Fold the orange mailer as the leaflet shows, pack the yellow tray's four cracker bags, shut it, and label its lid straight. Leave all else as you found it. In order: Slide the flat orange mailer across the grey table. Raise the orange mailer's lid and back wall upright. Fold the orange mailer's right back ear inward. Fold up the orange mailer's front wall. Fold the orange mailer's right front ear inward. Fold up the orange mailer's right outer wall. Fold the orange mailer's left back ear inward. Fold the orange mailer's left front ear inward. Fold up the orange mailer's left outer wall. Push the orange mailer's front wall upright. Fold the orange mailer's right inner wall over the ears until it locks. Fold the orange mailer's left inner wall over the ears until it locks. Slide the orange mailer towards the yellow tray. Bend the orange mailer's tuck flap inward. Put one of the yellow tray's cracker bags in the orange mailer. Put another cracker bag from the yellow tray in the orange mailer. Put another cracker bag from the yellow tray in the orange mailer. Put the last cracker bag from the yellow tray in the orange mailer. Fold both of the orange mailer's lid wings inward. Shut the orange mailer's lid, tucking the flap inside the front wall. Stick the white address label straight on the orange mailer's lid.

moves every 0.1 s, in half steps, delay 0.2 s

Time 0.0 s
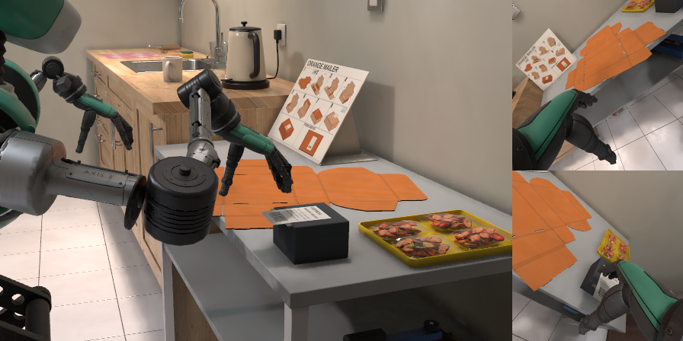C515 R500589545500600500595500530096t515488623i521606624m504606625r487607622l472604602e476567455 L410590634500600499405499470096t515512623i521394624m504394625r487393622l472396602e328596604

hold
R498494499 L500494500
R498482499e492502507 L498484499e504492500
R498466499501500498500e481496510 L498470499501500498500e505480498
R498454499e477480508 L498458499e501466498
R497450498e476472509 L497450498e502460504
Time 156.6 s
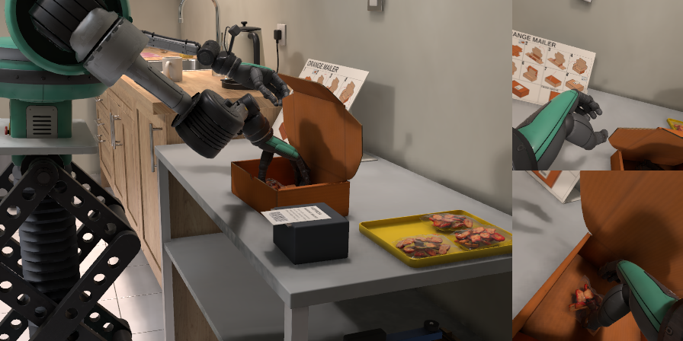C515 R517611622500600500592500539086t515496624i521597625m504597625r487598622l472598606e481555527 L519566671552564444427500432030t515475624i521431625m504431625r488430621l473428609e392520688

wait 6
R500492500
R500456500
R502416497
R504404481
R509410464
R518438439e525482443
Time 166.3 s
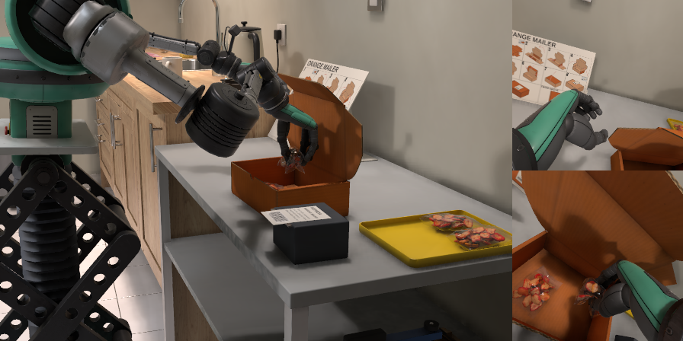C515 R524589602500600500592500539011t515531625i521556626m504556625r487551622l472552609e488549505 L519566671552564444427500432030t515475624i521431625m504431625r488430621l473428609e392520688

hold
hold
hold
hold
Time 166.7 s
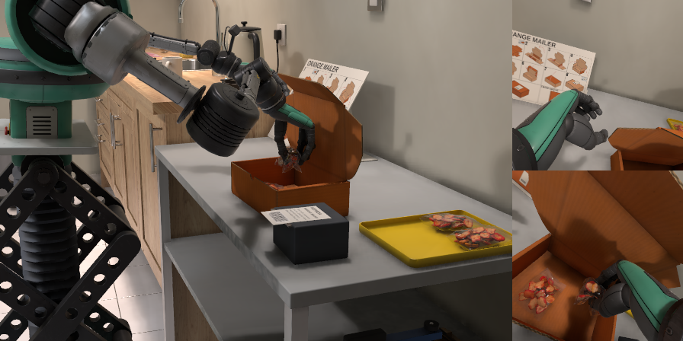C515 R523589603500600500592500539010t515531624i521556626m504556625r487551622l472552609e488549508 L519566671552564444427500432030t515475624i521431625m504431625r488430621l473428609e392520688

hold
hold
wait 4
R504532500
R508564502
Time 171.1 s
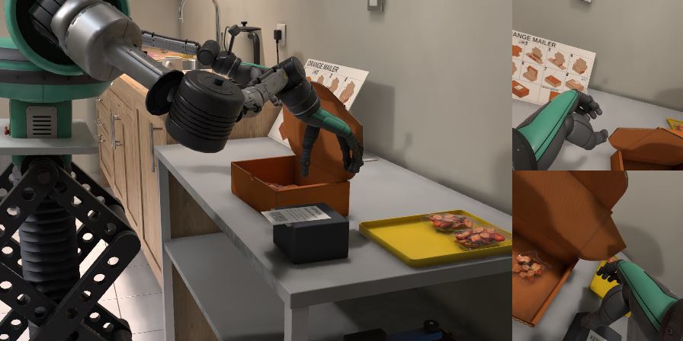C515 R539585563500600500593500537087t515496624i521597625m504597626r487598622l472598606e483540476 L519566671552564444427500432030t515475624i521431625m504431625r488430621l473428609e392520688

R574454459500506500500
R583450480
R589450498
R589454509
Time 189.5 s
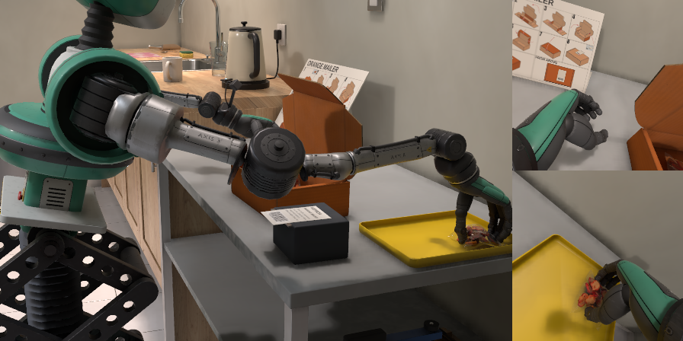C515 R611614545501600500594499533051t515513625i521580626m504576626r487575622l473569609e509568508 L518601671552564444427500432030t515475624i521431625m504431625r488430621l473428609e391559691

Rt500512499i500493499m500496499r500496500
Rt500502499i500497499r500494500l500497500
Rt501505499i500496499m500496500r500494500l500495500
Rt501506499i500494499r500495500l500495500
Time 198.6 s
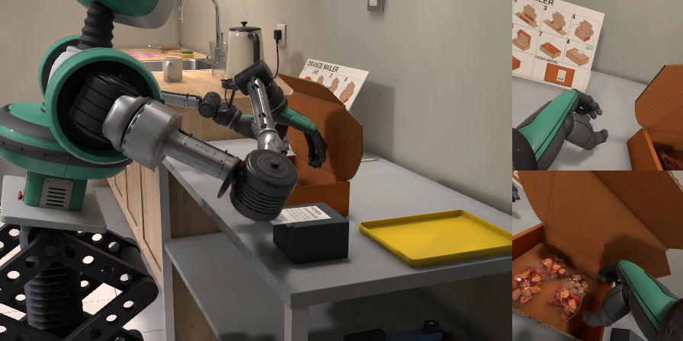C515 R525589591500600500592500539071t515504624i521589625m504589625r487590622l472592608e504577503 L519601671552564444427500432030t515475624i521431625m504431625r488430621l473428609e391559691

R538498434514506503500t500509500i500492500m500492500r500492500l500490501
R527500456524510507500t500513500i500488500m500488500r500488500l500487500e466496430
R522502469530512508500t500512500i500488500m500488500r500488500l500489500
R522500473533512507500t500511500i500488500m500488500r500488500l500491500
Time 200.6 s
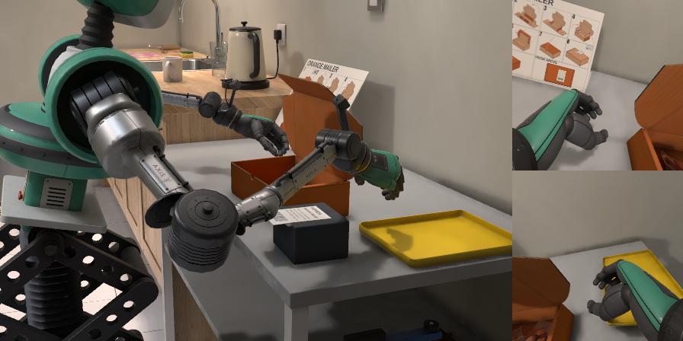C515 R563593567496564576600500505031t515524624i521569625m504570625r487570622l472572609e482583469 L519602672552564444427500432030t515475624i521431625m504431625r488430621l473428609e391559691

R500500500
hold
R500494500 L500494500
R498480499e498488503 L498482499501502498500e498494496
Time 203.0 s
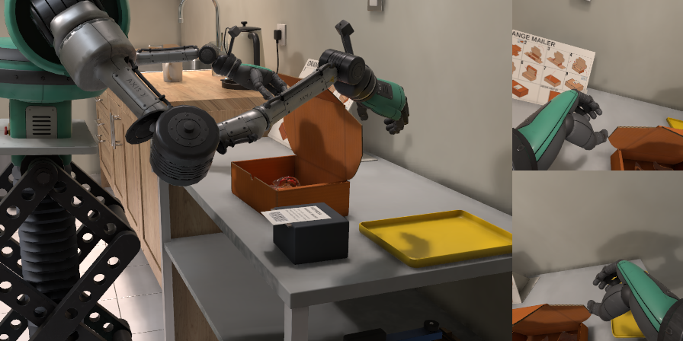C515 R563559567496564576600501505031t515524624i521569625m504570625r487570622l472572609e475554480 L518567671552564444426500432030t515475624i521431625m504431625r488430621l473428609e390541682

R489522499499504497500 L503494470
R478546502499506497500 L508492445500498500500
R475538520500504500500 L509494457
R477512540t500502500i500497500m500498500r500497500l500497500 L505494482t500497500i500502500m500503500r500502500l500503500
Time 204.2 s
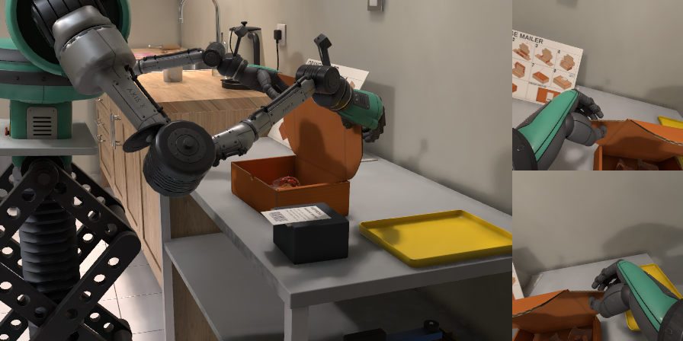C515 R555565579499565576600500502016t515531624i521561626m504563625r487560622l472562609e472560485 L523566657553564444427500432013t515468624i521439625m504440625r488438622l473437609e395548678

R500498500t500499500i500494500m500496500l500495500 Lt500501500i500505500m500505500r500499500l500505500
R500498500500502500500i500494500m500496500 L498500499500498500500i500506500m500505500l500505500
R494500499500512500500m500495501 L498500496500488500500t500495498i500501499m500501499r500501499l500505500
R488500498500524500500m500495500 L492500493500478500500t501487497i500503498m500501499
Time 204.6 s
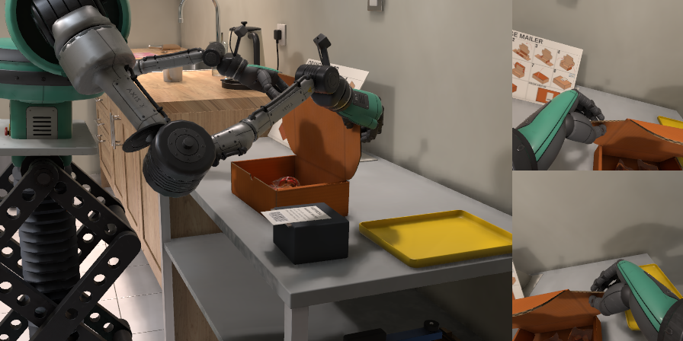C515 R555565579499565576600500502008t515533625i521554626m504558625r487558622l472555610e472560485 L523566657553564444427500432006t515466625i521445626m504446626r488441622l473444609e395548678

R483500497500530500500t500502500i500498499m500497500r501500500l500499500 L491500492500472500500t501482495i499505497m500503498
R483500497500532500500t501508498i500495498m500500499r501499500l500495500 L492500491500470500500t502482494i499506497m501505497r500503499
R485500498500532500500t501515496i499492497m500499498 L493500492500470500500m501507496r501505498l500501500
R487500499500532500500t502518494i499492496m500497497r500496499 L493500492500470500500i500505498m501508496
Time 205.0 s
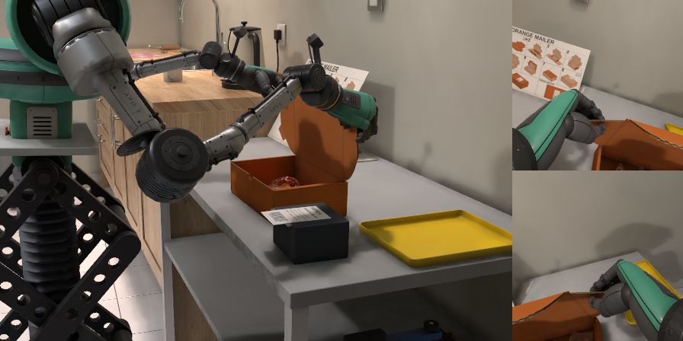C515 R553565579510565576599500487005t515531624i521550625m504553626r487558622l472553610e468564487 L522566656560564452437500422001t515463624i521449624m504445626r487440622l473448609e394552675

R487500499500532500500t502516495i499492497r500495498 L494500490500470500500e516530472
R486500501500530500500t503516495m501495498r500494498 L494500490500470500500r500505498e519528471
R485500503500530500500i499492497 L495500488500470500500e523528467
R485500503500532500500 L496500486500470500500e527528465
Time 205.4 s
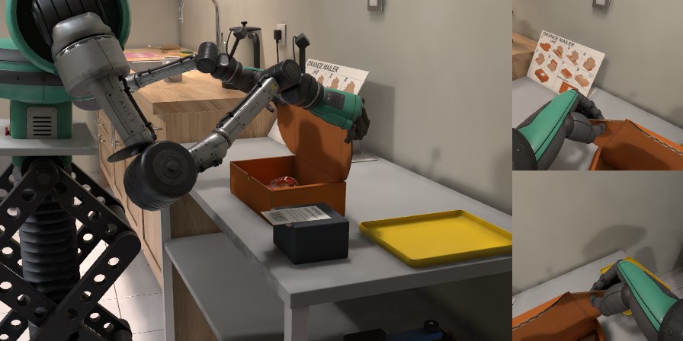C515 R551565578528565571593499464001t514535624i521547624m504554625r487560622l472549610e463570493 L520566655569564467456501410000t515462624i521449624m505445625r488439622l473449609e396559668

R484500505500532500500 L495500484499470502500e530526464
R483500506500530500500 L495502481497470501500e530524464
R474502509501528498500 L490504473499474497500
R462504511502526497500 L485506466500478496500
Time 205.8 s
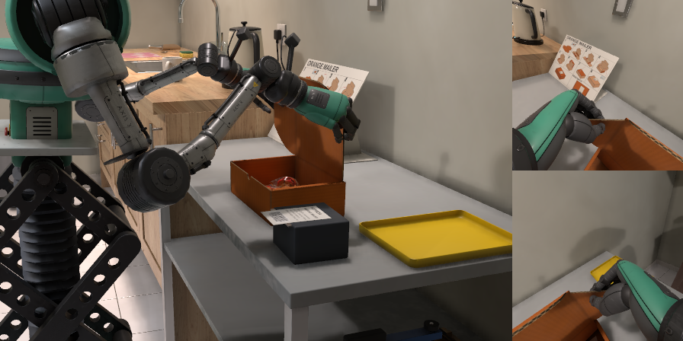C515 R548565578543564563583499444000t514535624i521547625m505553625r487558622l472548610e459573501 L519566653575564483477501403000t515462624i521449624m505445625r487440622l473449609e401565661

R454508513502522497500e477512524 L483508458500484496500
R451510518503518495500i499490496m500497499e487506511 L483510453501490494500t502486495i499508497m500507497
R453510526503512490500e485506505 L488514452504496489500r500500501
R456512528505506487500e477508503 L491516456507502483500
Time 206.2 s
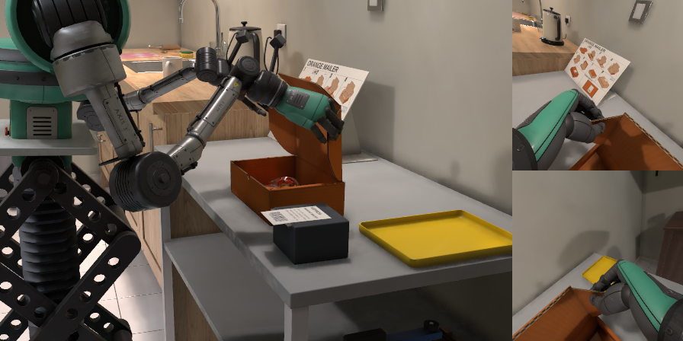C515 R542566579556563554570499429000t515536624i521548625m505552624r487555621l472548610e455576508 L516567647578562496494501400000t516461624i521448624m505446625r488443620l473449609e404570654

R456520516507502483500t500514495i497489496m499500500e468510484 L480524466508504482500t500487495i500509496m500502499
R456528505507498479500t499514495m500500499e463508463 L471534474505504482500t498486495r500501500
R458536497506496478500e464506454 L466540479505504482500
R462542494506496481500e466502455 L470544480507506483500m500501500
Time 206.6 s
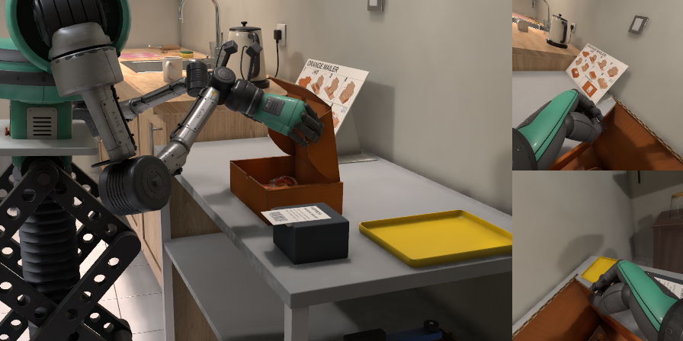C515 R533568582566554551564495423000t518535624i523550626m504550624r488554621l472548610e450578507 L513569640585552501497507400000t518461624i520446625m504450624r488443621l473449609e399572651

R467546497505494482500e472500456 L475548483506506485500
R471550498504492481500 L478550485506508485500t497487495r500501500
R474554497503492483500 L480552486508508486500
R477550496502492485500 L482548487508508486500
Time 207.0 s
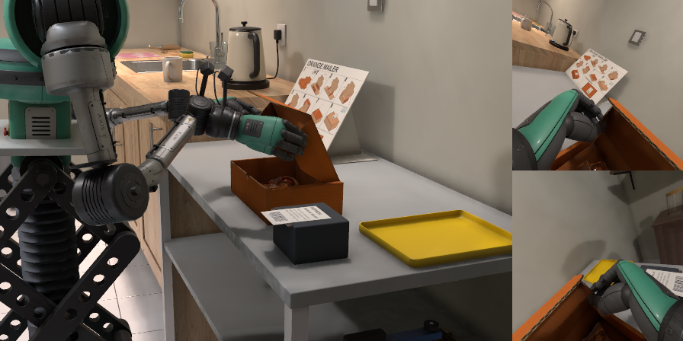C515 R525575580574540554563489423000t518535624i523550625m505550623r488554621l472548610e443578497 L505576637592539503498512401000t518460624i521444625m504449625r488444621l473449609e388572652

R486534501500494491500 L490532490t497488495m500501499r500501500
Rt497514495 L499516493
R499508506
hold
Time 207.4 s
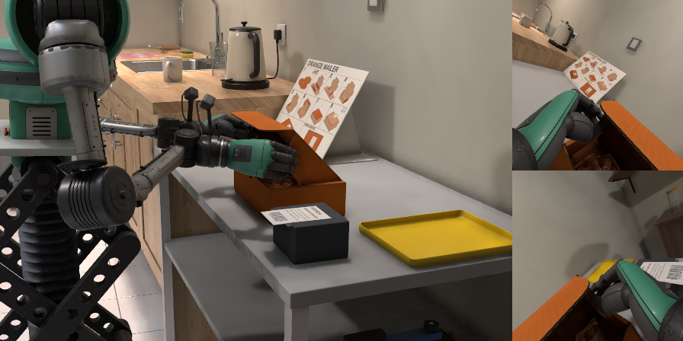C515 R520583578577529557563483424000t518535624i523550626m505550623r488554621l472548610e439578491 L501583636596529502497517402000t517460624i521443625m504449625r488445621l473449609e382571652

Lt496489496r500501500
Lt498495498i500506498
L502504497t501500500i500499500m500499500r500499500
L501504498t500501500r500498500l500499500
L502504501t500502500i500499500m500498500r500497500l500498500
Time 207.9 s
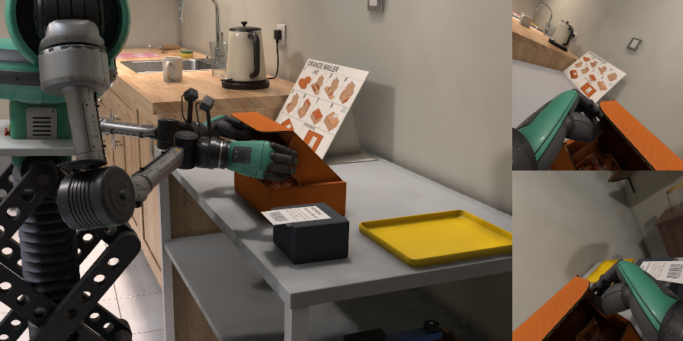C515 R520583578577529557563483424000t517535624i523550626m505550623r488554621l472548610e439578491 L501584636596529502497517401000t517461624i521443626m504449624r488446621l473449609e382571652

L502504504t499503500i500500499m500498500r500497500l500497500
L500504504t500504500i500498499m500496500r500496500l500496500
R500506504 L478498506t499509500i500493499m500489500r500491500l500487500
L446492506500502500500t498508500i500492499m500488500r500491500l500486500e460470530
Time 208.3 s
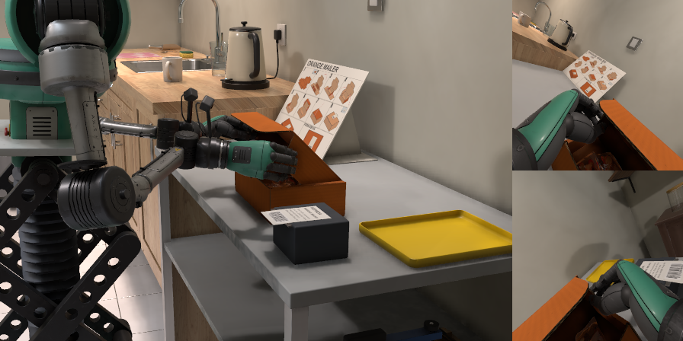C515 R520583579576529558563483425000t517535624i523550625m505550623r488554621l472548610e439578491 L501584636595530501496517402005t517463624i521439626m504447624r488443621l473447609e381571652

L444488526502506504500i500493499m500490500
L470488557508510509500t499502500i500500501m500497501r500498500
L504490566513516514500t499506501i500498501m500495501r500494500l500493500
L526492556515522518500t500511500i500493500m500490500r500489500l500488500
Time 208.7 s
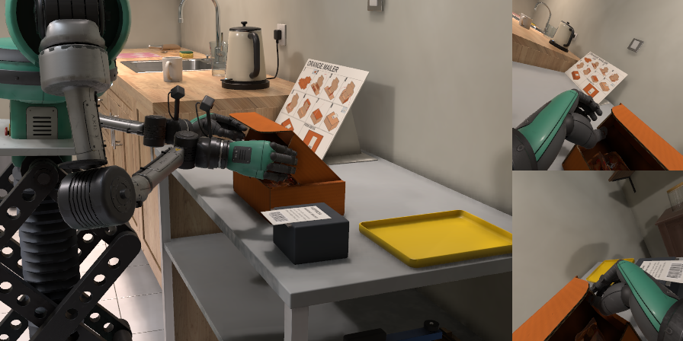C515 R520583579576529558564483425000t517534625i522549625m505550623r488554621l472548610e439578492 L492583639595531499493517402024t516471624i521431625m504434624r488434621l473434609e374565659

L539486541518524522500t500516500i500487500m500486500r500485500l500484500
L545480530519524523500t500514500i500487500m500486500r500487500l500486500
L549472523518524522500e532458541
L548468520518524522500t500499500i500501500m500499500r500500501l500499500e536456539
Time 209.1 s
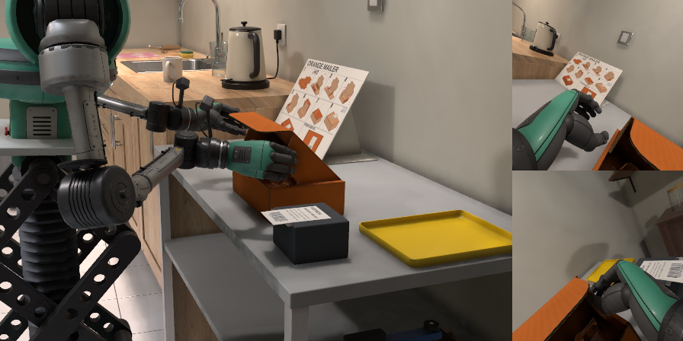C515 R520583579576529558564483425000t517534625i522549625m505550623r488554621l472548610e439578492 L496581650589544489476526407042t515482624i521424625m504424625r488424621l473421610e374553671

L541464517518524522500t500502500i500498500m500499500r500498500l499500500
L532460513518524522500t500507500i500493500m500494500r500493500l500497499
L519460506513520526500t500513500i500487500m500489500r500488500l500492498
L511458497506516531500
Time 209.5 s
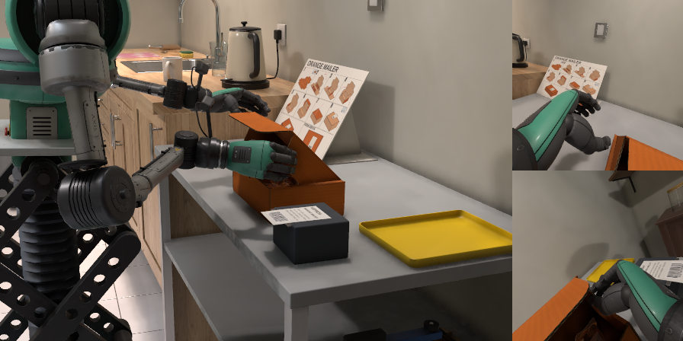C515 R520583579576529558564483425000t517534625i522549625m505550623r488554621l472548610e439578492 L506575654578559481455533417055t515488624i521418626m504417625r488417622l473414610e381543679

L510458487502514533500m500495500
L511456481503514536500l500498499
L510456474503514536500
L512456467501514535500
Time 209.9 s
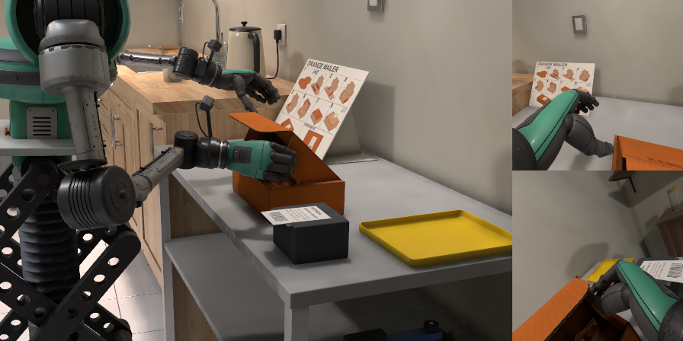C515 R520583579576529558564483425000t517534625i522549625m505550623r488554621l472548610e439578492 L509567654561575475438526426079t515500625i521406626m504406625r488406622l473406607e387534684

Rt497516495 L513464466501514535500
L514470467501514535500m500501500l499500500
L515480462504514534500t500495500i500504500m500504500r500504500
L512492454505518532500l499500500
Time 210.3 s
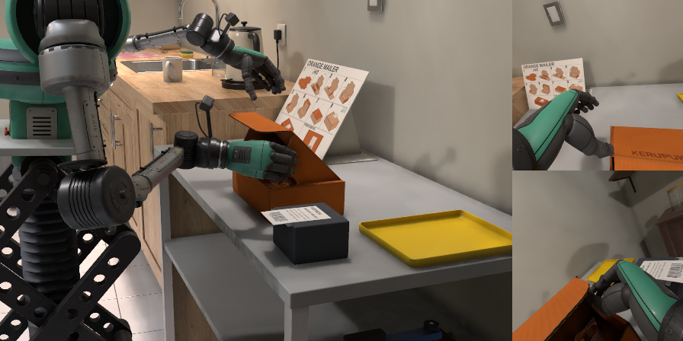C515 R520583579576529558564483425000t517534625i522549625m505550623r488554621l472548610e439578492 L510558647536589472426509434080t515501624i521406626m504406625r488405622l473407608e399534684

L508502445506520531500t500499500i500499500m500501500
L503506437508522527500t500492500i500503500m500503500e569498475
L501512429508522527500t500499500i500502500m500501500e570496471
L500516427508522527500t500494500m500502500
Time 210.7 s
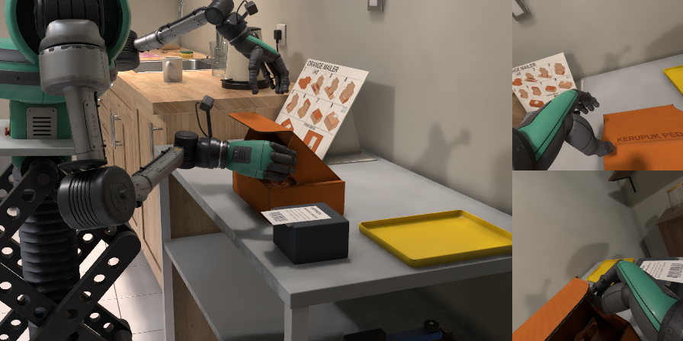C515 R520583579576529558564483425000t517534625i522549625m505550623r488554621l472548610e439578492 L511556637510595472417492444073t515497624i521408626m504409625r488409622l473410609e417536680

L502520428508522527500t500503500m500499500
L507522431509522528500
L516532431509522528500
L525544431508522527500
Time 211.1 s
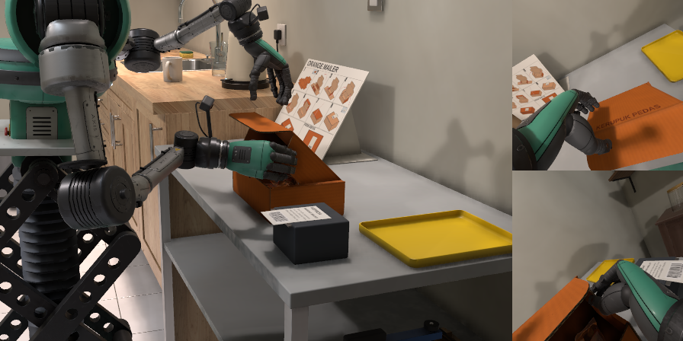C515 R520583579576529558564483425000t517534625i522549625m505550623r488554621l472548610e439578492 L510559622485596478412477458068t515493625i521410626m504411625r488409622l473410609e432535672

L521536447505516519500
L509516475
L501502498500502500500
hold
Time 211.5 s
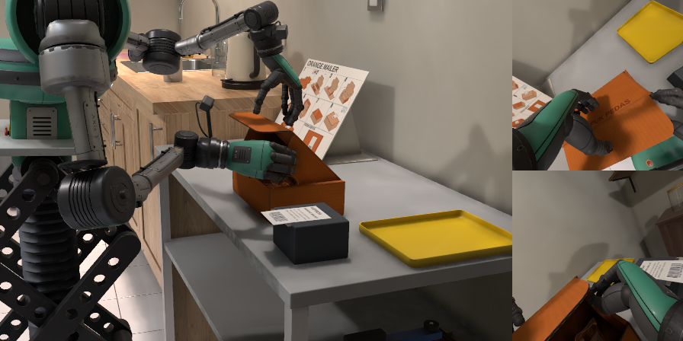C515 R520583579576529558564483425000t517534625i522549625m505550623r488554621l472548610e439578492 L513567608464593488413462470071t515496625i521410626m504410625r488409622l473410609e445535659

Rt497515494i498490496 Li500499500m500501500l499500500
R501506503t498507498i499495498 L498504499t500499500m500501500r500504500l500502500
R499506506t500499500i500501500 L494508499502498497500t500492500i500504500m500502500
R497506510m500501500r500501500l500501500 L490512501501498494500t500498500i500502500m500503500r500502500
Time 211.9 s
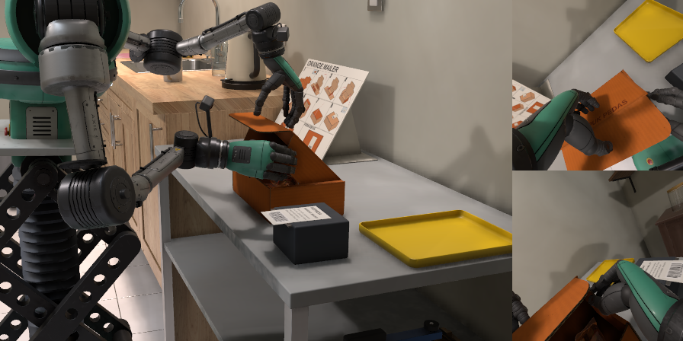C515 R520583579576529558564483425000t516534625i522549625m505550623r488554621l472548610e439578492 L513567608464592488412462471071t515496625i521410626m504410625r488409622l473410609e445535659

R499504511t500499500i500502501m500502500r500502500l500502500 L489514503501500494500t500498500i500504500r500501500
R499504511t499499500i500503501m500503500r500503500l500503500 L493510501502500497500t500490500i500505500m500504500
R497504510t499497499i500505501m500504500r500504500l500504500 Lt500500499i500501500m500501500
R479500493t499493499i500513500m500511501r500509501l500511500 L500500500t500493500i500503500m500502500
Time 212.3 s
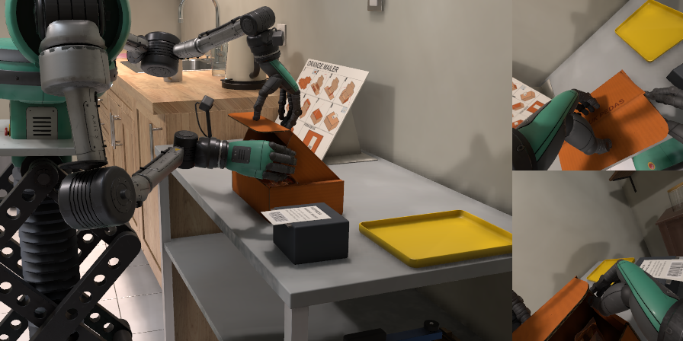C515 R520583580576530558564483425004t517531625i522549625m505550623r488555620l472549609e439578493 L512570608467594489411465470065t515493625i521412626m504413625r488413622l474415610e443537661

R452494471i499519499m500512502r500510501l500517500 Lt500505500i500499500m500499500l499498499
R464488450497496501500t499497500m500510502l500513500e486482439 Li500499500m500499500
R503486437493492501500t499501500i499507499l500508500e510470425 Lt500505500m500499500l499498499
R539488444485486503500i499500500m499503501l500503500e529464429 Ll500498499
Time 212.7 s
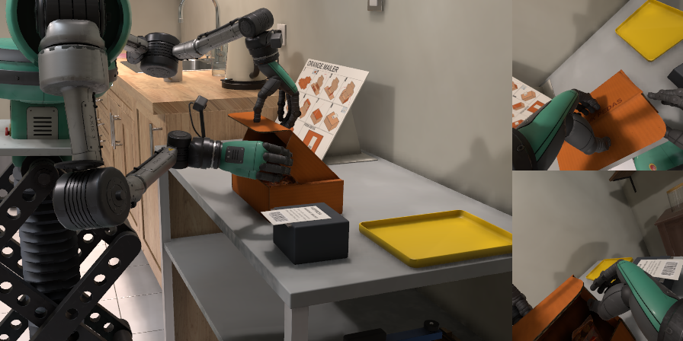C515 R515583579575531558564483425020t516526624i522560626m505561624r488563621l472560610e436578490 L512570608468594489411466470059t515489625i521416626m504415625r488413622l474415610e443537661

R553490463477482503500t499504500i499500500m499501501l500499500e540462442 Lt501500500
R556494483480476507500t500507500i500496500m500496500r500495500l500494500 Lt500499500l499494498
R555496497484474512500t500505500i500496500m500495500 Lt500494500i500502500m500502500
R553500505488472516500t500505500m500495500r500495500l501494500 Lt501489500i500504500m500503500
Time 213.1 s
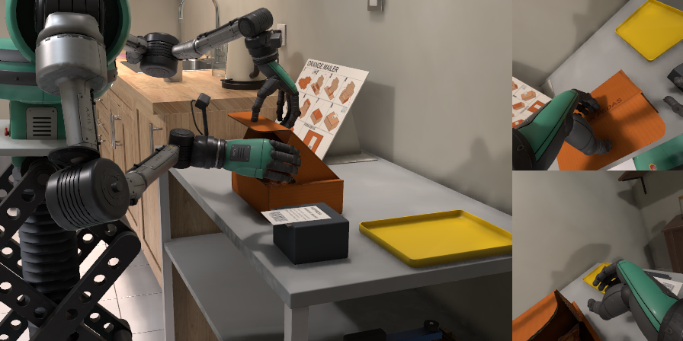C515 R520581568569538562572477434025t515527624i521568625m504566625r488567621l472568610e441570475 L511570608468594490411466469065t515494625i521414626m504413625r488413622l474418611e443537661

R555504508490472517500t500504500i500496500m500495500r500495500l501494500 Lt501489500i500505500
R559508510491470516500t500504500i500496500m500495500r500495500l500494500 Lt500493500i500503500
R560510511493470517500t500504500i500496500m500495500r500495500l500494500e561458486 Lt500499500i500501500
R559512510492472518500t500504500i500495500m500495500r500495500l500495500e565454491 Lt500502500i500499500m500501500
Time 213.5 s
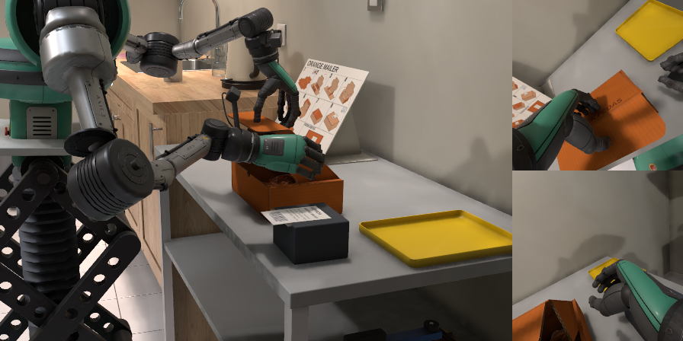C515 R531582569550551570586480453014t515533624i521563625m504560625r488561622l473560610e451563469 L511570608468594490411466469056t515487625i521417626m504414625r488413622l474415610e443537661

R556514511490472517500t500504500i500495500m500495500r500495500 Lt500503500
R554518514490470517500t500504500i500495500m500495500r500495500 Lt500503500i500498500
R552520518490470517500t500505500i500495500 Lt500503500m500499500
R554524526489470515500i500495500 Lt500503500
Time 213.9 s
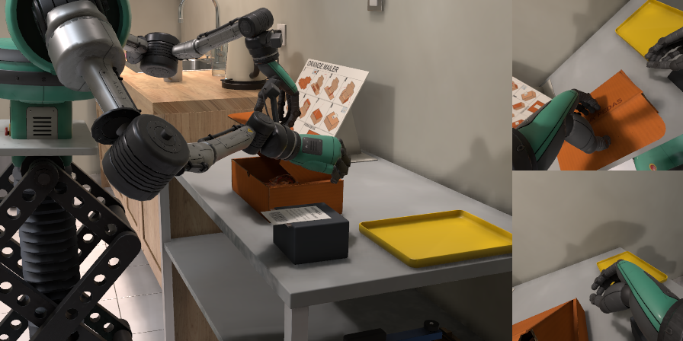C515 R543585571527560575596489474003t515538624i521558625m504554625r487554622l472553610e464554467 L512570608468594490411466469056t515487625i521417626m504415625r488413622l474415610e443537661

R553532537486470513500t500504499i500498499m500499499
R549538548486472513500t501513495i500493497m500496498
R542540556486472513500t502524489i499488494m501494496
R530538556486470513500t501514494i499492497m500496498 Lt500501500i500499500
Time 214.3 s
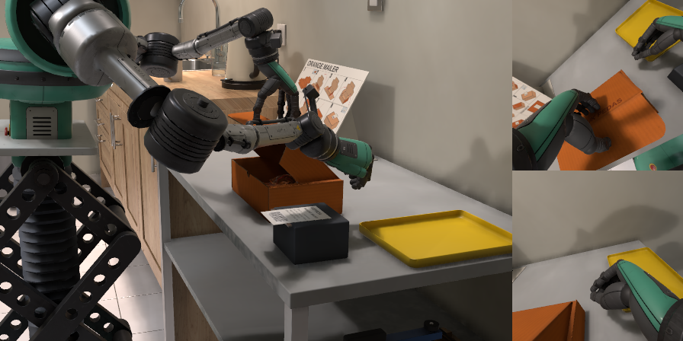C515 R553591577503567574600499497000t515542625i521553626m504551625r488551622l473553610e478546474 L511570608468594490411466469061t515490625i521415626m504414625r488413622l474415610e443537661

R519534555486470513500t501503499i499497499m500499500
R502534565487474511500t501500500i500498500m500500501
R481534581491480508500t500500499e518506590
R466532584492484507500e508508578
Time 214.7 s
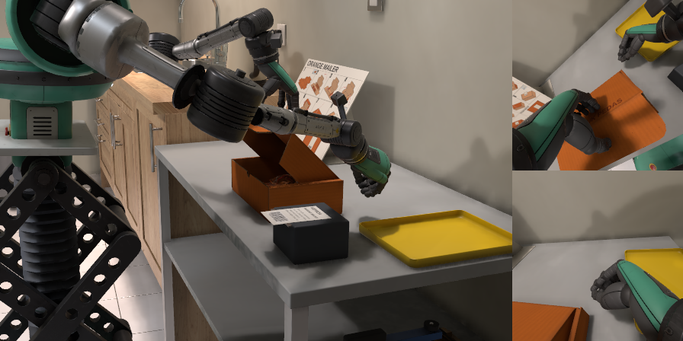C515 R560599589480573565598510518000t515545623i521554625m504550625r488551622l473553610e491539491 L512570608468594490411466469062t515491625i521415626m504414625r488413622l474415610e443537661

R456526578493488505500t500502499i500498499m500499499e502508561
R460518553496494502500e500506537
R482504524
hold
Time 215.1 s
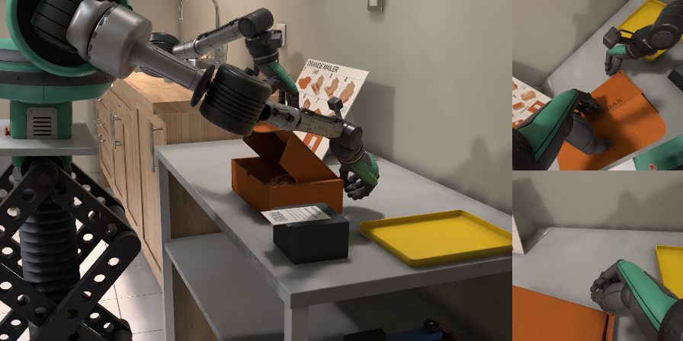C515 R553606606468575557594517530000t515543623i521553626m504549625r488551622l473553610e493541508 L512570608468594489411466469062t515491625i521414626m504414625r488413622l474415610e443537661

R498500499500500500500 Lt500501500l499498500
Rt500503499
Lt500502500l499498499
Rt500503500i500497499 Ll499498499
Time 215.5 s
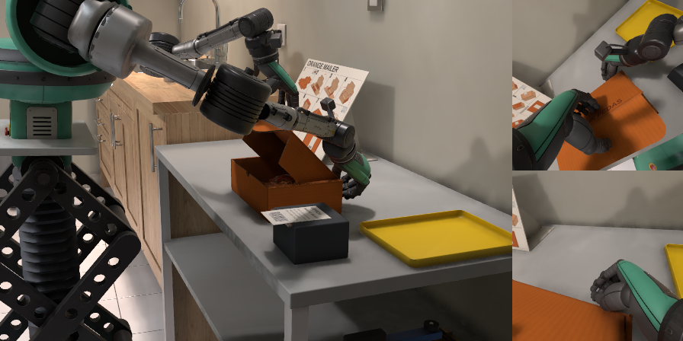C515 R551607609467576557594517531000t515543623i521554625m504549625r488551622l473553610e493541509 L511570608467594489411466469063t515492625i521414626m504414625r488413622l474414610e443537661

hold
Lt500501499l500499500
hold
R497500501
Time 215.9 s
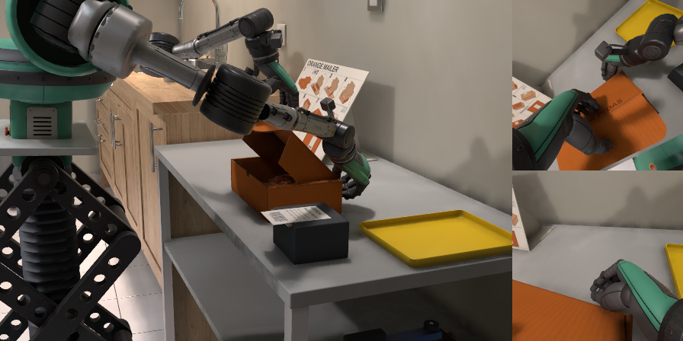C515 R550607609467576557593517531000t515543624i522554625m504549625r488551622l473553610e493541509 L511570608467594489411466469064t515493625i521414626m504414625r488413622l472412609e443537661

R497502501 L498502499t500499500
R498502499500498500500
Rt500503499
hold
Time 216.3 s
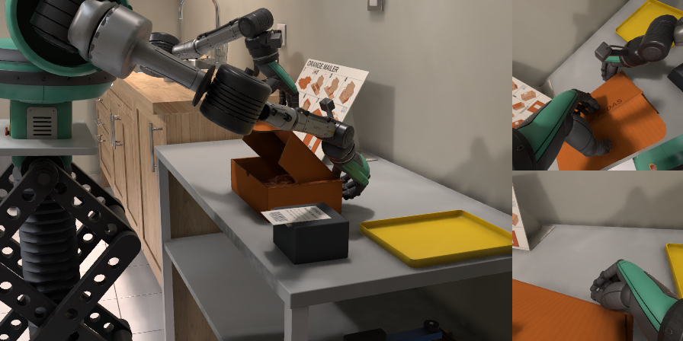C515 R550607609467576557594517531000t515544624i522554625m504550625r488551622l473553610e493541509 L511570608468594489411466469065t515493624i521414626m504414625r488413622l473411609e443537661

hold
Lt501499501
L499500502t500496501i500502500m500503500r500502500l500502500
L496500511499500497500t501493500m500501500r500503500l500503500
L494500519501500494500t501482499i500507500m500504500r500503500
L492504514505500482500t501472495i500513499m500507499
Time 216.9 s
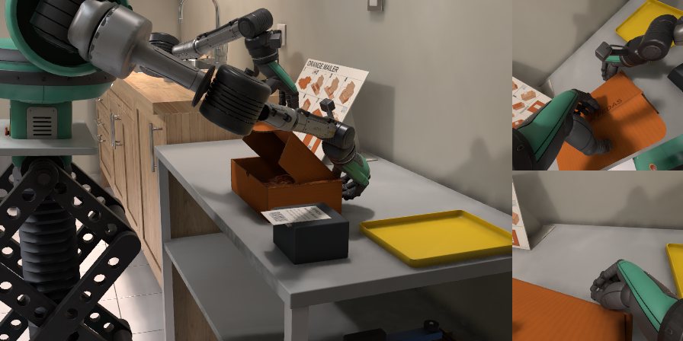C515 R550607609467576556593517532000t515544624i522554625m504550625r488551622l473553610e493542509 L511570608468594490411466469064t515493625i521415626m504414625r488413622l473412609e443537661

L494510503509500473500t501469494i500516498m500510499r500504500l500503500
L492516498512500467500t501480495i500513498m500509499
Ri499497499 L492518498513500466500t501493499i500503500m500505500r500509500l500509500
Rt500502499i499498499 L492522498512502467500t501503501i500497501m500500501
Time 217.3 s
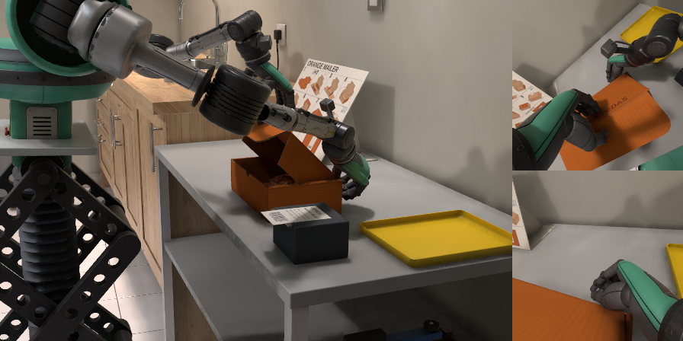C515 R550607609467576556593517532000t515544624i522554625m504550625r488551622l473553610e493542509 L510571610479598493408478469034t515473623i521427625m504421624r488417622l473415609e438538665

L493524496512500467500t501506502i500494501m500497501
L493524496513500466500t500505501i500495500l500501500
L492524498513500466500t501504500i500497500m500499500r500499500l500498500
L492522498513500466500t501503500i500498500r500498500l500497500e474514509
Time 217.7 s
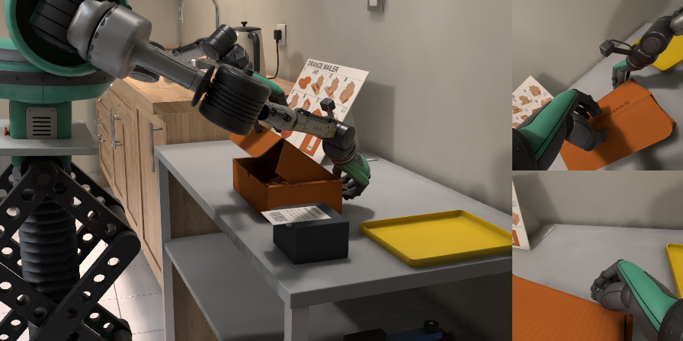C515 R550607609467576556593517532000t515545624i521555626m504550625r488551622l473553610e493542509 L509575610504600501405504468035t514476624i521428625m504425625r488425622l473424609e431542668

Rt500501499 L494524499513500466500t501499500i500502500m500503500r500501500l500501500e475514507
L495524497510500466500t501494500i500501500m500501500e476518502
L497524498511500465500t502485499i500504500m500501500e476520498
L497526498513500466500t503483499m500501500
